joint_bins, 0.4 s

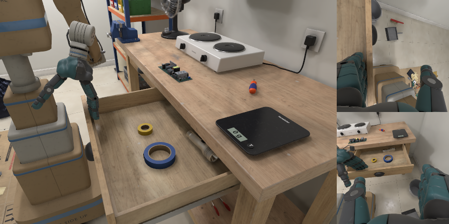R joints 53 12 65 69 -94 34, 654 8 332, 3 82 -57, 99 -9 -9, 156, tips 0 -96 181, 43 93 184, 14 93 184, -14 93 184, -43 93 184. L joints -4 14 133 -142 102 -68, 387 183 155, 31 -40 -86, -1 -91 41, 156, tips 0 97 180, 43 -93 184, 14 -93 184, -14 -93 184, -43 -93 184. Torso joints 540. Camera 1160 247 564, -78 33 -54, 40 92 -1

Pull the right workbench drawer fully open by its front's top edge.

127 129 129 129 128 128 255 128 128 128 128 128 128 128 128 128 128 128 128 128 128 128 129 113 129 115 136 121 249 128 128 128 128 128 128 128 128 128 128 128 128 128 129 128 128
